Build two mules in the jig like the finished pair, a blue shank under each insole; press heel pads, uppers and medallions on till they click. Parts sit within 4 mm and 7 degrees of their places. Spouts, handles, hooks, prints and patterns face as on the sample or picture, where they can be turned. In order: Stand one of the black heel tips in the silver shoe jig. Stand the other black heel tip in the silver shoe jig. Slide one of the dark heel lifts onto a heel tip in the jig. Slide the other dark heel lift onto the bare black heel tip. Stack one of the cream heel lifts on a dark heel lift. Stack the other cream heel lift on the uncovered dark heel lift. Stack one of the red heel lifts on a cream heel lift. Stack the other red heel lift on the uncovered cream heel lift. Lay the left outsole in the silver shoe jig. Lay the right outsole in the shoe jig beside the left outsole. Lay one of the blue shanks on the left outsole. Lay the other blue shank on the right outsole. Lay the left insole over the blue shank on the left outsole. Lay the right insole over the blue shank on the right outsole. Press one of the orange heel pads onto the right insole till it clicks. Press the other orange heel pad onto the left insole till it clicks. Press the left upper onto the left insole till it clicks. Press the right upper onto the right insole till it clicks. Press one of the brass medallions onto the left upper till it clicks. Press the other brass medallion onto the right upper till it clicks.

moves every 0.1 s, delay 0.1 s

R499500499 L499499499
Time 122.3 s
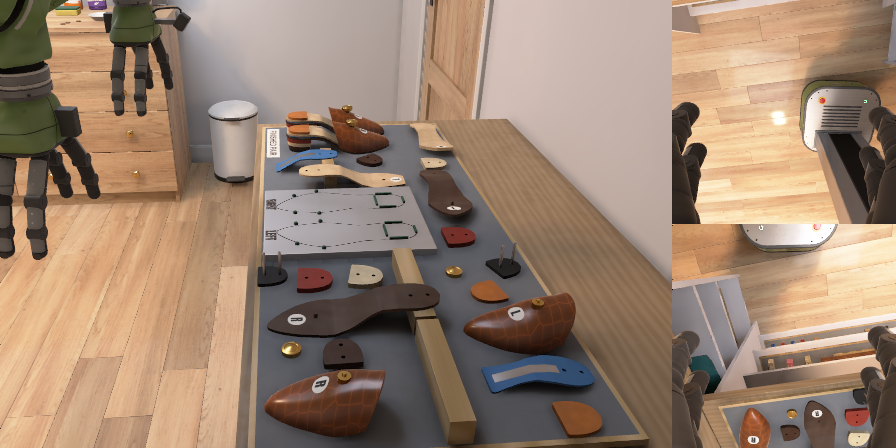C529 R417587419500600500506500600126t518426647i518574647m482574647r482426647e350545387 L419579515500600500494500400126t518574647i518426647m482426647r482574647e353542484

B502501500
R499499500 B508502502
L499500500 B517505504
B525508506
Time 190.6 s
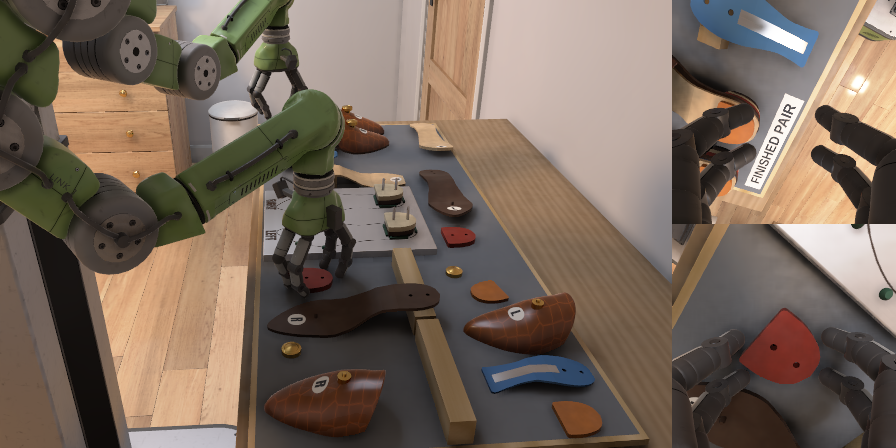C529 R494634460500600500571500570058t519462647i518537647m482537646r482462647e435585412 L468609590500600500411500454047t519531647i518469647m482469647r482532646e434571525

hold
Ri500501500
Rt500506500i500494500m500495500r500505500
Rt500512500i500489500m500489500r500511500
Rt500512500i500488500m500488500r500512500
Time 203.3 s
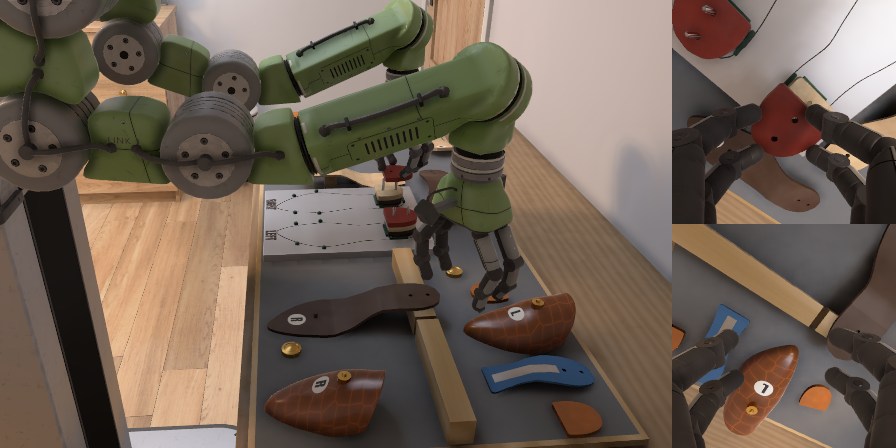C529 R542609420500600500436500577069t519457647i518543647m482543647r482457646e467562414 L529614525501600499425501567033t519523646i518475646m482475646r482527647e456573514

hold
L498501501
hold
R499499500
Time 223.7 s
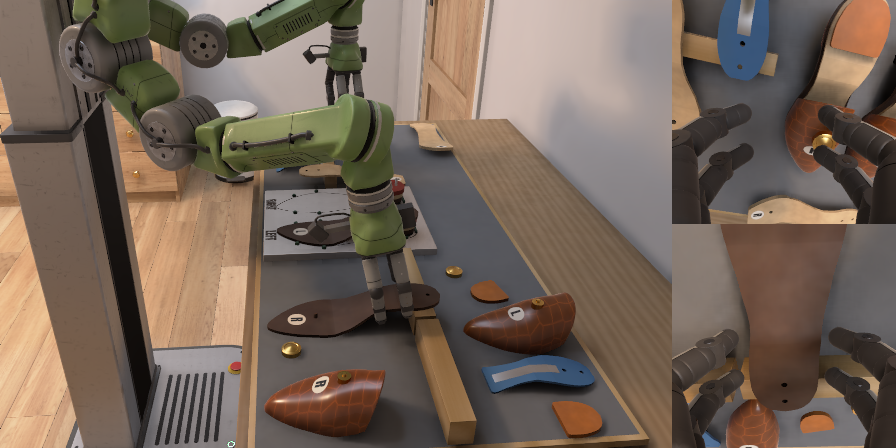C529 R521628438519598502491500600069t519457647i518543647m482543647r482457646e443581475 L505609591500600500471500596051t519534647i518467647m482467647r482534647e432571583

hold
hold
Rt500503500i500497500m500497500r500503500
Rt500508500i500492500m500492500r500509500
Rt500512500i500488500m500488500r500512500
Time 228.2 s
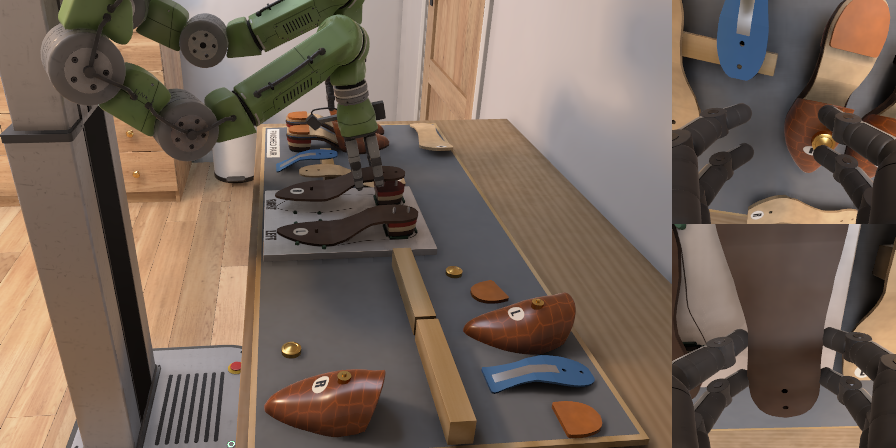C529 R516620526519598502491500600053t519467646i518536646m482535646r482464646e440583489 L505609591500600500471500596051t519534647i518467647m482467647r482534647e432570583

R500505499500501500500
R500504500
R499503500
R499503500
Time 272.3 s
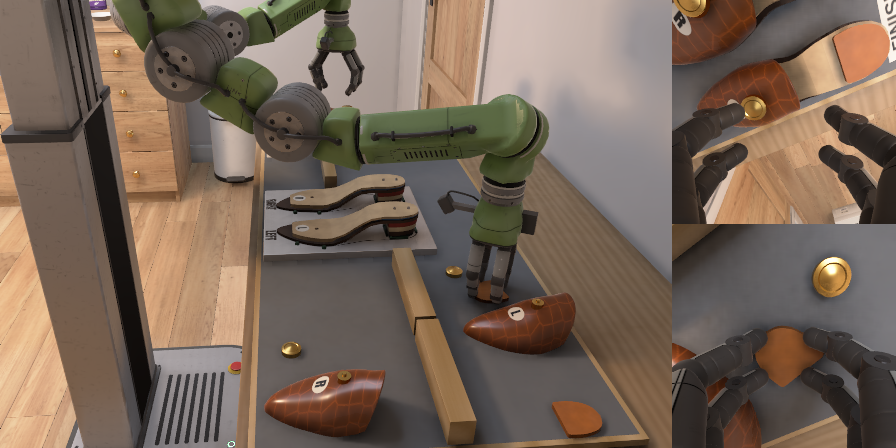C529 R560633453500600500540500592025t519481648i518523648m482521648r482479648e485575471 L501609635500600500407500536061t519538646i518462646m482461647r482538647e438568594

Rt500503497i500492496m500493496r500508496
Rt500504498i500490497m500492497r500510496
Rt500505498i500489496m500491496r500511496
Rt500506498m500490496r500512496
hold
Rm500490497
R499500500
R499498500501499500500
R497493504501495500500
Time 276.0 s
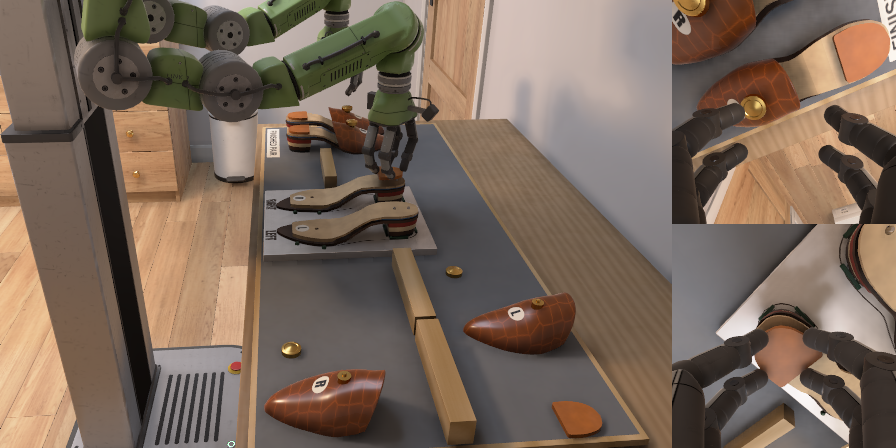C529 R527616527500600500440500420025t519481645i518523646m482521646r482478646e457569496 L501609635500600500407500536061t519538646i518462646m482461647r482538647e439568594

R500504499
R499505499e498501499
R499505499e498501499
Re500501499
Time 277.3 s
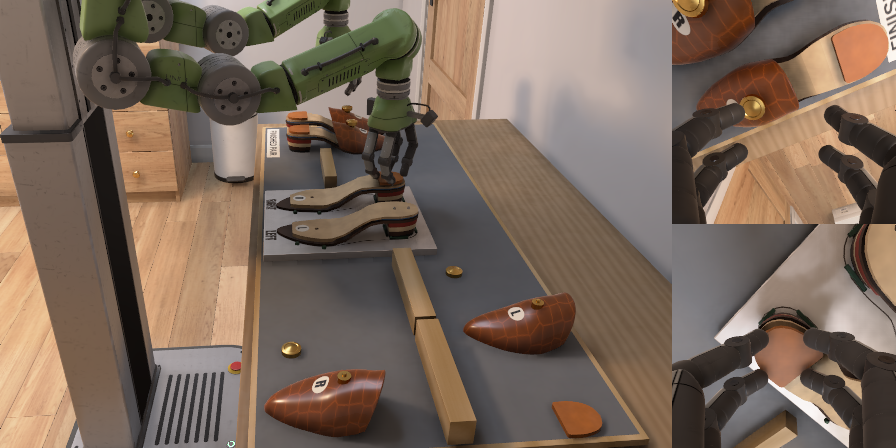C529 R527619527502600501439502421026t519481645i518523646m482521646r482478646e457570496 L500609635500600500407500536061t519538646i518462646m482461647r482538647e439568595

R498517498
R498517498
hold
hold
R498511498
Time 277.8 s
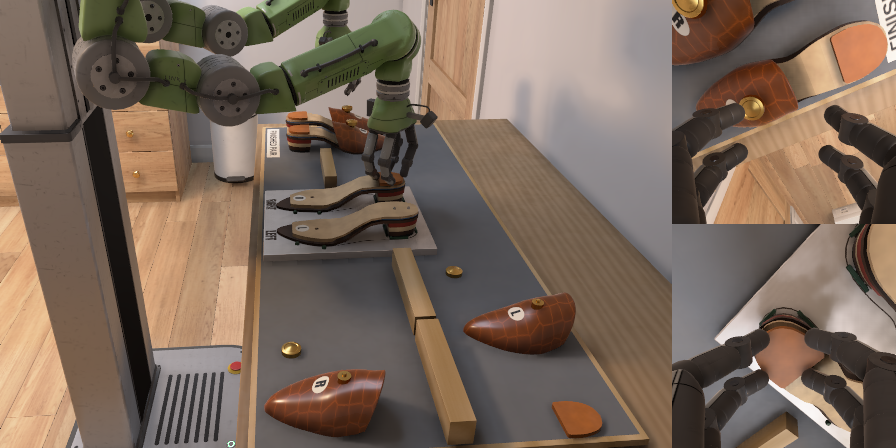C529 R527619527502600501439502421026t519482645i518524645m482522645r482479645e457571496 L500609635501600500407501536061t519538646i518462646m482461647r482538647e439568595

R498506498
R498502498
R498498499
R498497499
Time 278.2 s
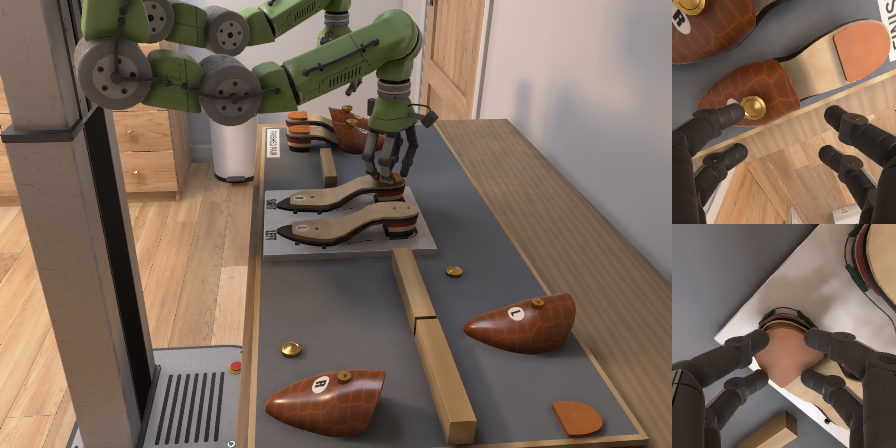C529 R527619527501600501439501421026t519482645i518523646m482521646r482479646e457571496 L501610636500600500407500536061t519538646i518462646m482461647r482538647e439568595

R498496499
hold
hold
hold
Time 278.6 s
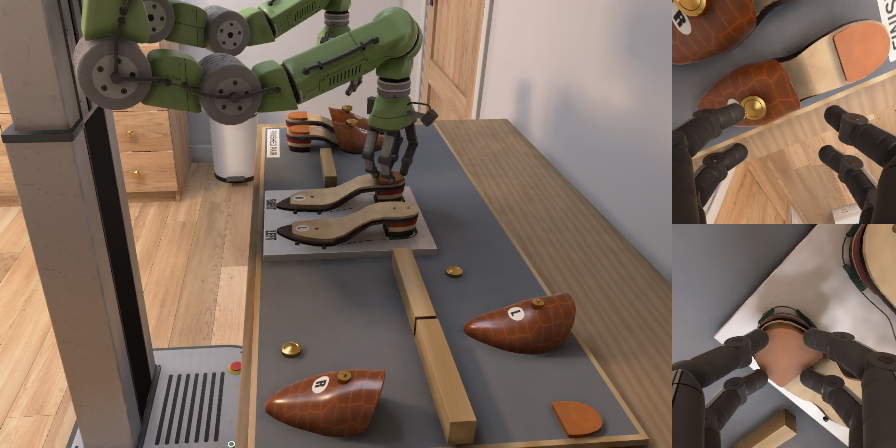C529 R527618527501600501439501421026t519481645i518523646m482521646r482478646e457570496 L501609635500600500407500536061t519538646i518462646m482461647r482538647e439568594

R499500499
R499502499t500502499i500492498m500494498r500508498
Rt500497501i500499500m500501500r500501500
Rt499493501i500503501m500505501r500496501
Rt499492502i500504501m500506501r500495501
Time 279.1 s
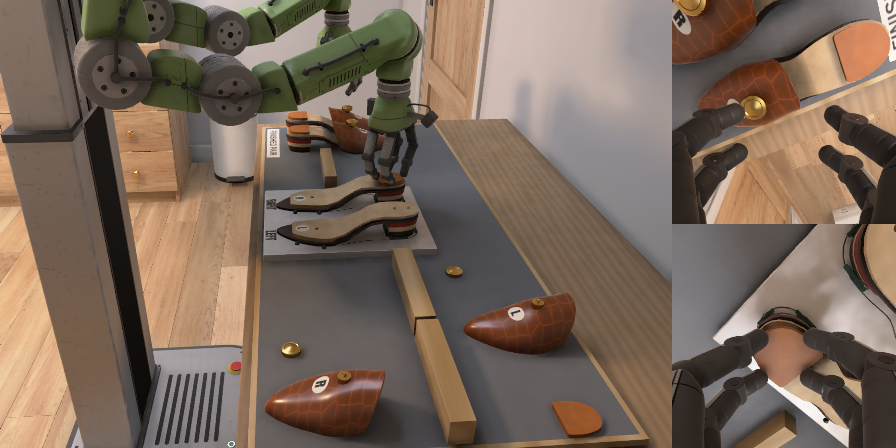C529 R527619527501600501439501421026t519481645i518523646m482521646r482478646e457570496 L501609635500600500407500536061t519538646i518462646m482461647r482538647e439568594

R499499500t500494501i500504501r500494501
R500495500r500497500
R500489499i500501500
R499482499
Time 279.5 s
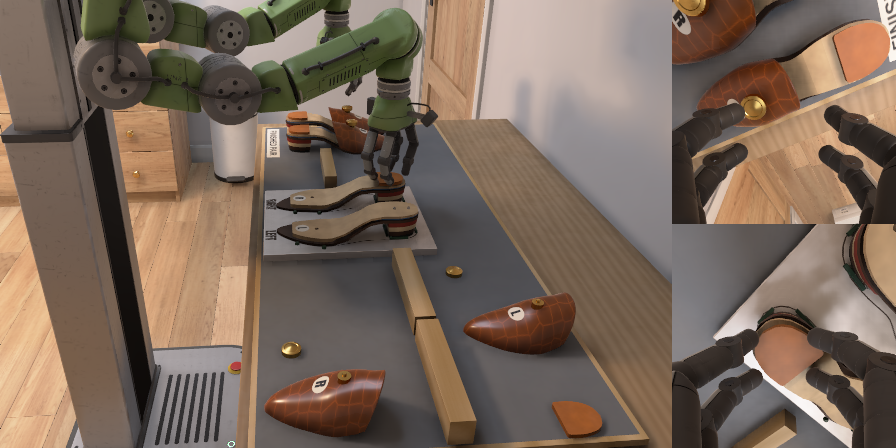C529 R527618527501600501439501421037t519473647i518526647m482526647r482473647e457570496 L501609635500600500407500536061t519538646i518462646m482461647r482538647e439568594

R498478499
R499484499
R499493499t500501500
hold
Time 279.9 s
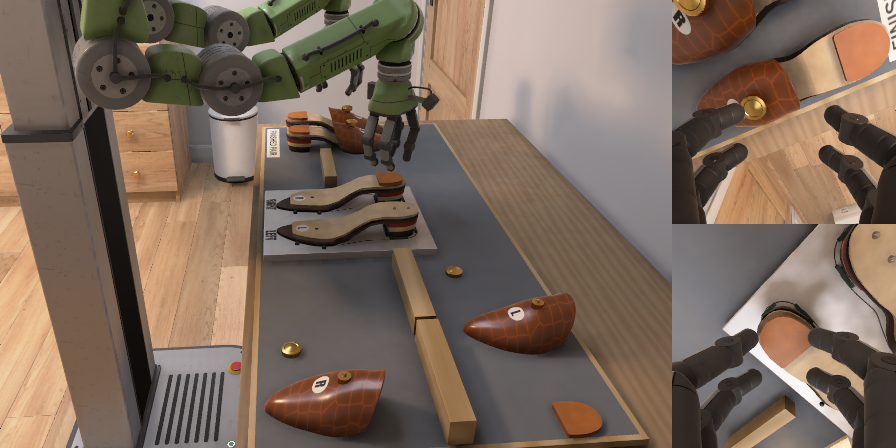C529 R527611527501600501439501421038t519473647i518527647m482527647r482473647e458566496 L501609635500600500407500536061t519538646i518462646m482461647r482538647e439568594

hold
hold
hold
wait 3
B500496500
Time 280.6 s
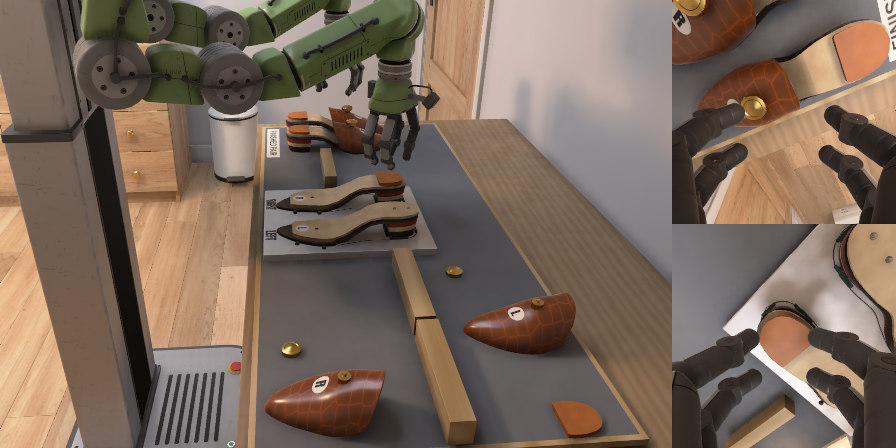C529 R527611527501600501439501421037t519474647i518527647m482527647r482473647e458566496 L501609635500600500407500536061t519538646i518462646m482461647r482538647e439568594

B500486500
B500473500
B500459500
B500448499
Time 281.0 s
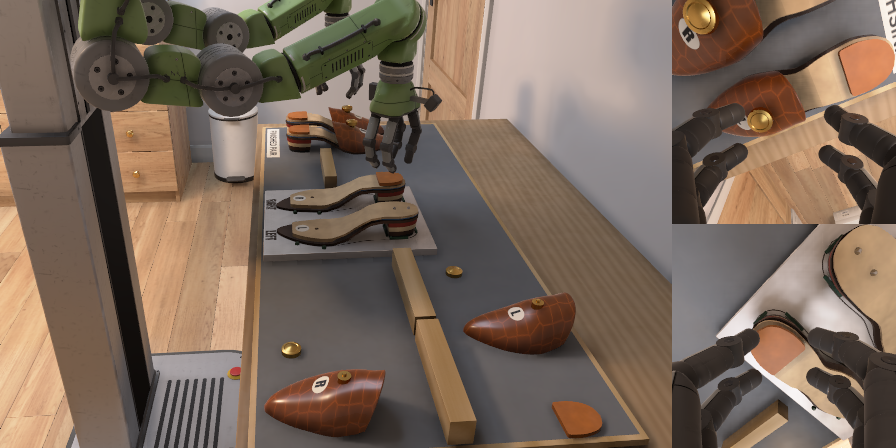C529 R528610521501600500439500421037t519474647i518527647m482527647r482473647e458566491 L501610630500600499407501536061t519538646i518462646m482461647r482538647e439568589

B500440499
R499500497 B500437499
B500438499
B500444499
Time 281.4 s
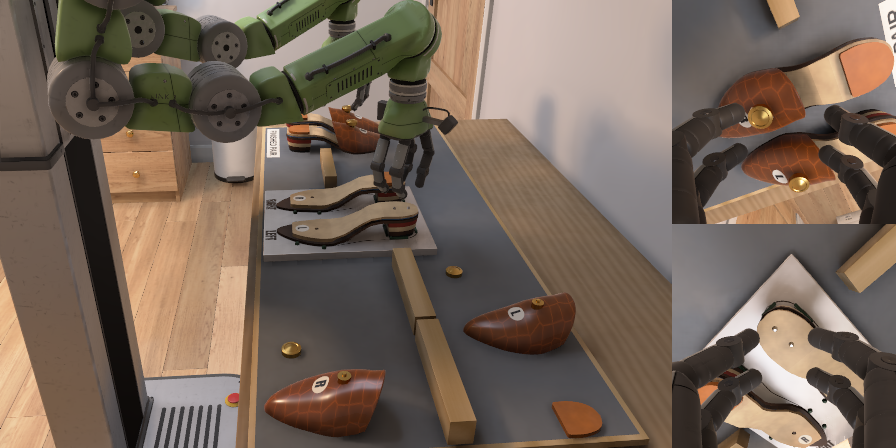C529 R530611493501600501439501421037t519474647i518527647m482527647r482473647e460566467 L504609602500600500407500536061t519538646i518462646m482461647r482538647e441568566

B500453500
B500463500
B500477500
B500490500
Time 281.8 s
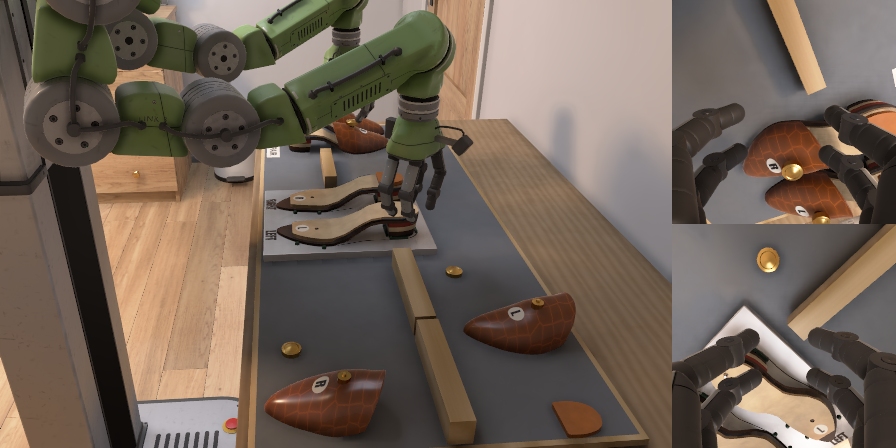C529 R532611475501600501439501421037t519474647i518527647m482527647r482473647e462566447 L506609584500600500407500536061t519538646i518462646m482461647r482538647e443568545

hold
hold
hold
hold
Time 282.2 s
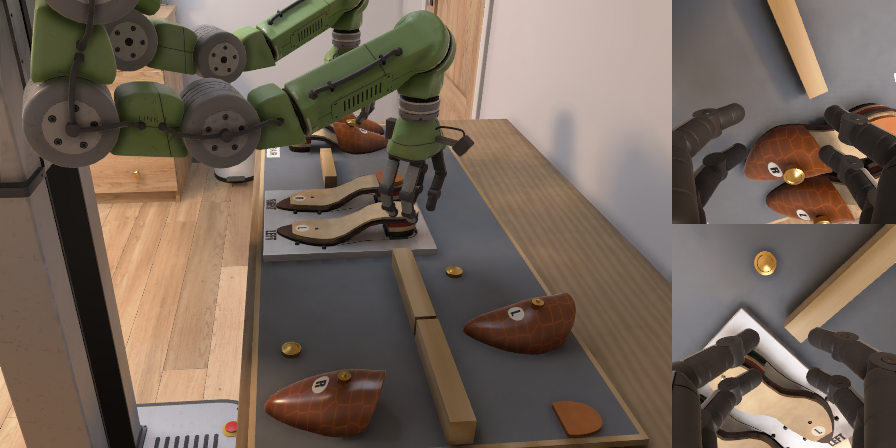C529 R532611475501600500439501421037t519474647i518527647m482527647r482473647e463566444 L506610584500600500407500536061t519538646i518462646m482461647r482538647e444568543

hold
hold
hold
hold
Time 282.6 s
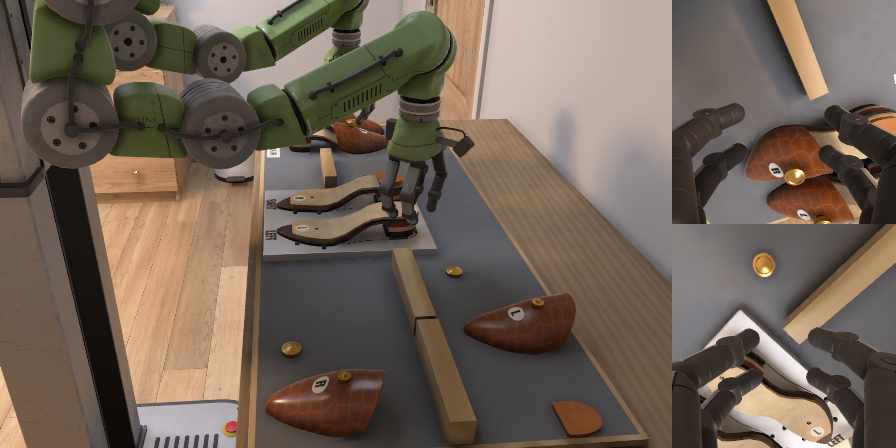C529 R532611474501600501439501421037t519474647i518527647m482527647r482473647e463566444 L506609583500600500407500536061t519538646i518462646m482461647r482538647e444568543

R499499500r500501500
R500499497t500499500r500500499 L497497504500499500500
R503500491r500500499 L495495509500497500500
R508500480r500499500 L489495522500493500500
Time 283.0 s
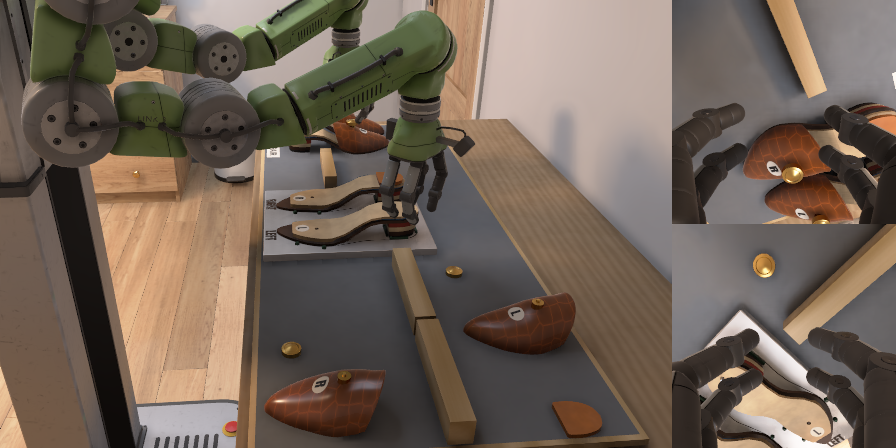C529 R532611474501600500439501421037t519473647i518527647m482527647r482473646e463566444 L505609585500600500406500535061t519538646i518462646m482461647r482538647e444568543

R514499468 L484497535500489500500
R520499456r500500501 L481500542500487500500
R524500449 L481501541501488500500
R525500446 L486502530501491500500
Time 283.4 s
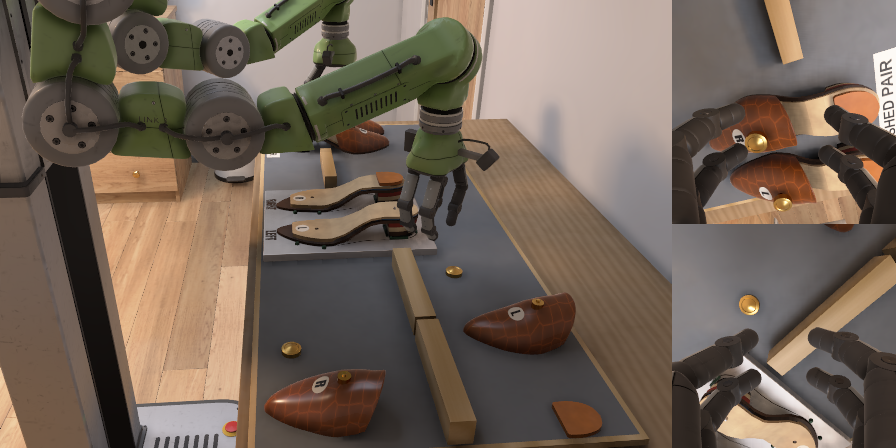C529 R539611459501600501439501421038t519473647i518527647m482527647r482472647e465565441 L499608599500600499402500520061t519538646i518462646m482461647r482538647e444566548

R525499445 L492501516501495500500
R525499445 L496500505
R525501445499500500500
R525504445
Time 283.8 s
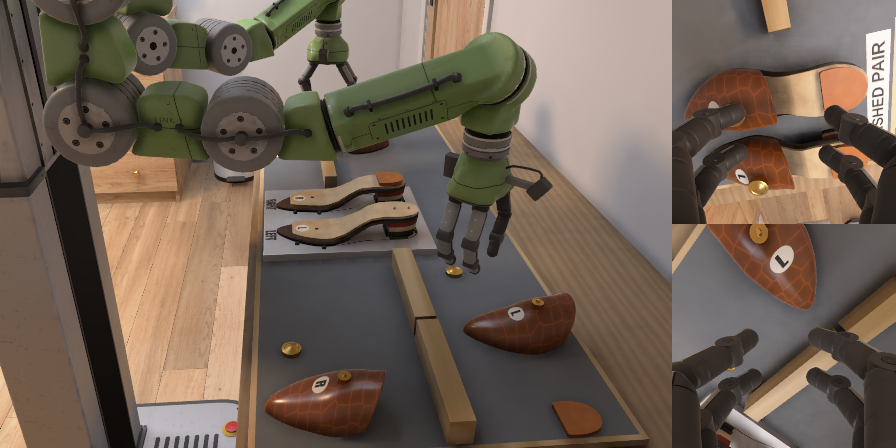C529 R550611437500600501439501421038t519473647i518527647m482527647r482473647e473563434 L496609606500600500401500514061t519538646i518462646m482461647r482538647e445566552

R525509445
R526516445
R526522446
R525526446 L499500499500499500500
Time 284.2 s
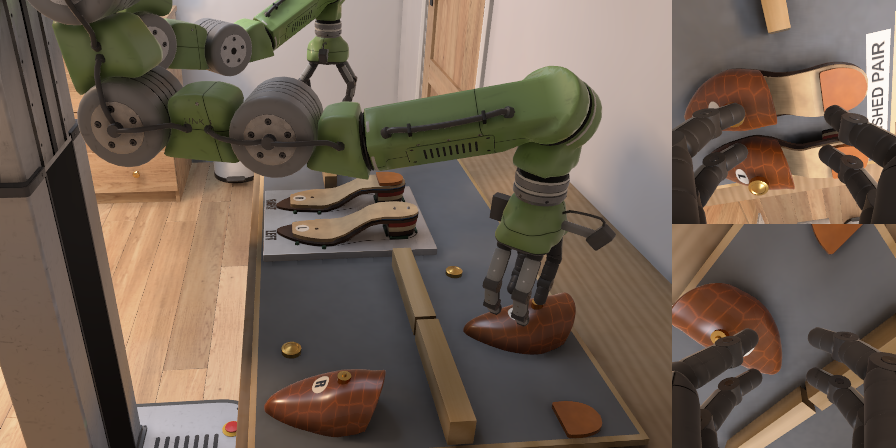C529 R562616415499600501439500421038t519473647i518527647m482527647r482473647e484560426 L496609606500600500401500514061t519538646i518462646m482461647r482538647e445566551

R524527447
R522524453
R518520462 L499499500
R512513476
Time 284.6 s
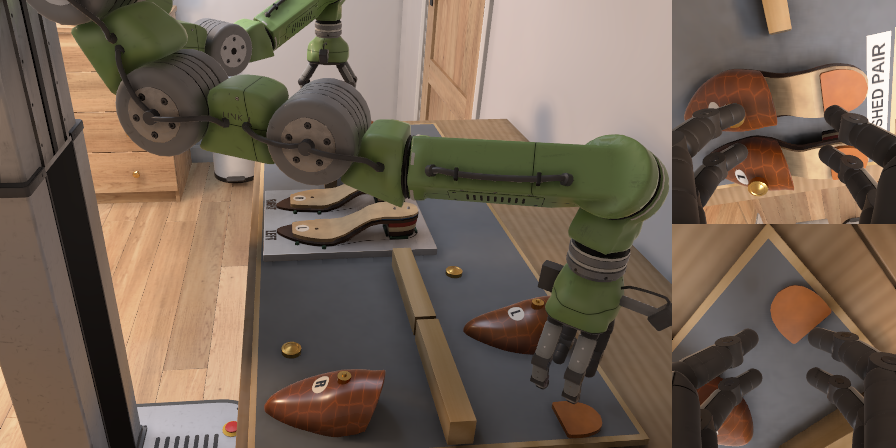C529 R572627394499600501439500421038t519473647i518527647m482527647r482473647e497557415 L496609605500600500401500513061t519538646i518462646m482461647r482538647e445566551

R506506488
R502501496
hold
hold
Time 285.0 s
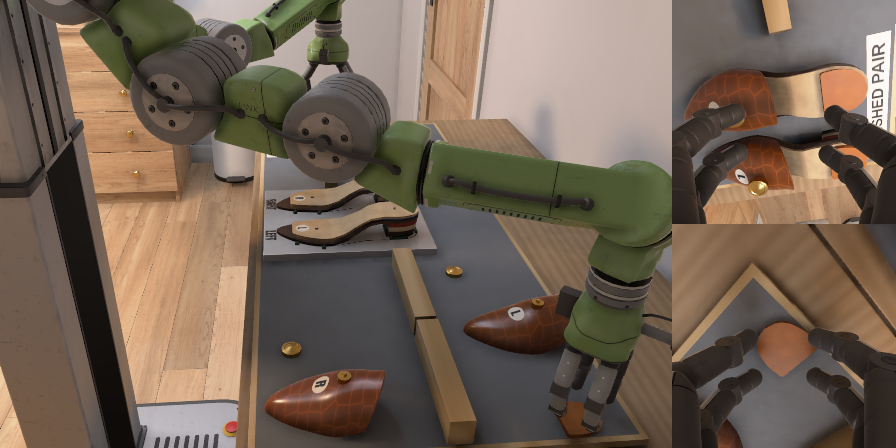C529 R575629389500600500439500421038t519473647i518527647m482527647r482473647e501555411 L496609605500600500401500513061t519538646i518462646m482461647r482538647e445566551

hold
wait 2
R499499501
hold
hold
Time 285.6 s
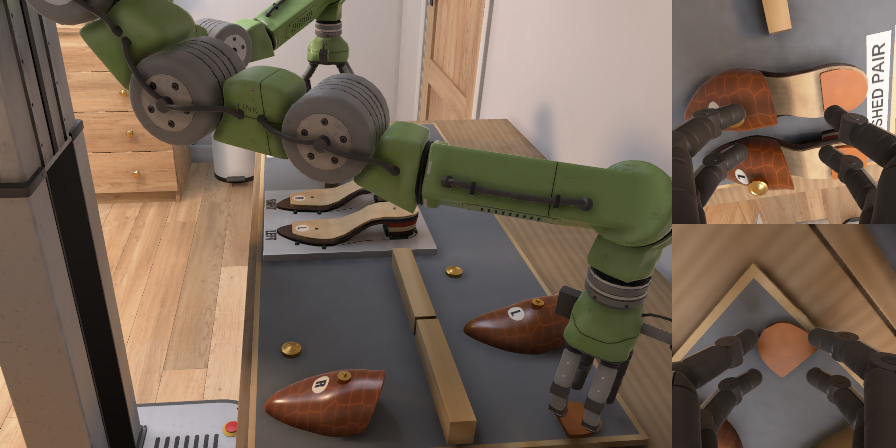C529 R575629389500600500439500421038t519473647i518527647m482527647r482473647e501555411 L496609606500600500401500513061t519538646i518462646m482461647r482538647e445566551

hold
R498505501
R497511501
R498512500
R499507500
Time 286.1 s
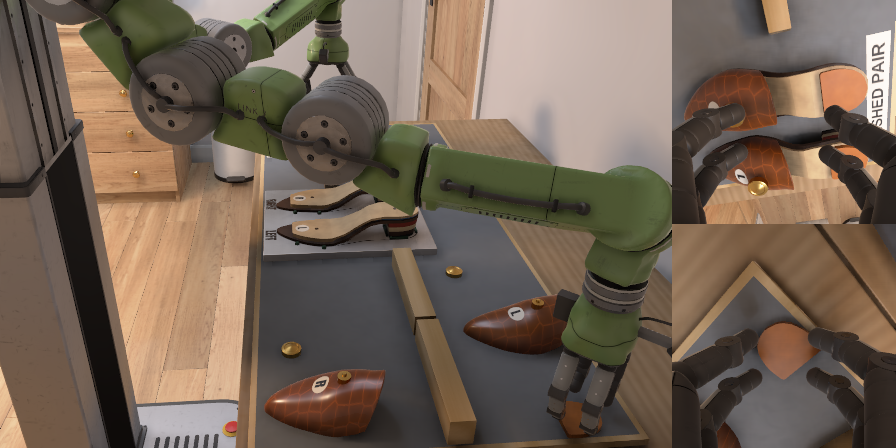C529 R574632389500600500439500421038t519473647i518527647m482527647r482473647e501556411 L496609606500600500401500513061t519538646i518462646m482461647r482538647e445566551

R499503500500499500500
hold
hold
hold
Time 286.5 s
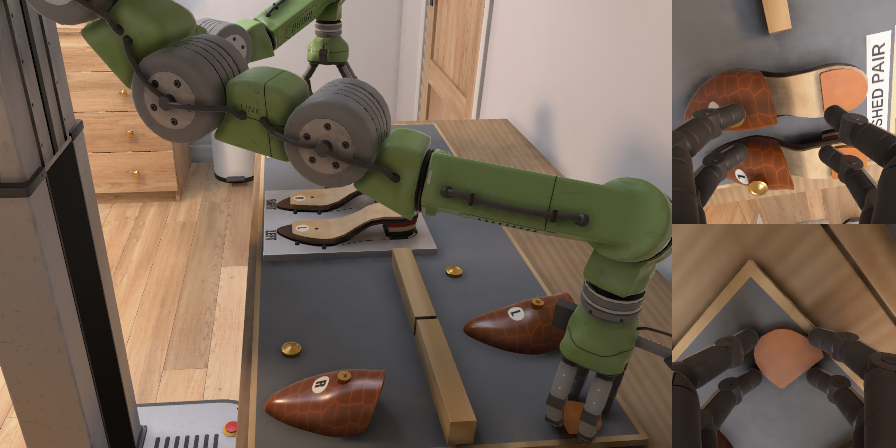C529 R574634389500600500440500420038t519473647i518527647m482527647r482473647e502556411 L496609606500600500401500513061t519538646i518462646m482461647r482538647e445566551

Rt500506500i500494500m500494500r500506500
Rt500512500i500489500m500488500r500512500
Rt500512500i500488500m500488500r500512500
Rt500502498i500496498m500497498r500504498
Rt500501497i500494496m500493496r500507496
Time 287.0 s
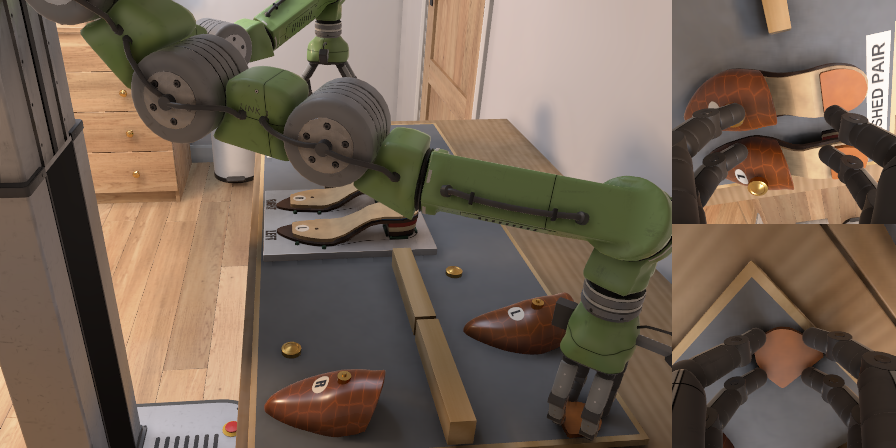C529 R575633389500600500440500420025t519481648i518522648m482522648r482478648e502556411 L496609606500600500401500513061t519538646i518462646m482461647r482538647e445566551

Rt500501498i500492496m500492496r500508496
Rt500503498m500492496r500510496
Rt500504498i500490496m500490496r500512496
Ri500489496
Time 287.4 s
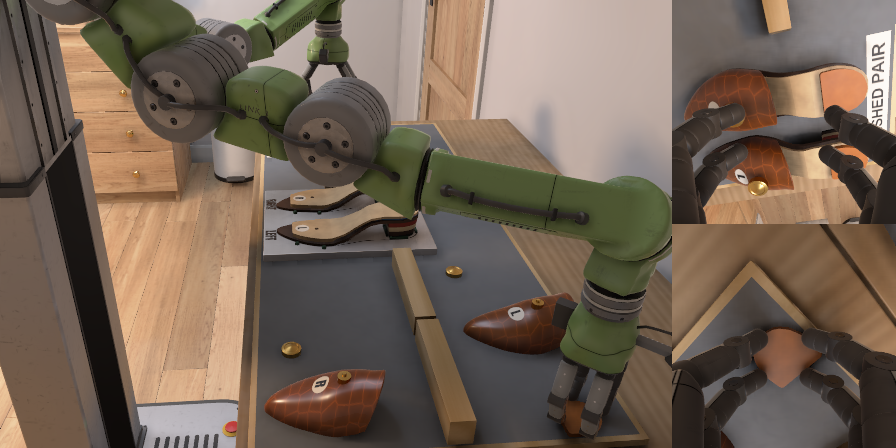C529 R575633389500600500440500420025t519481645i518522646m482521646r482477646e502556411 L496609606500600500401500513061t519538646i518462646m482461647r482538647e445566551

hold
hold
R497499502
R496495506
R491486519
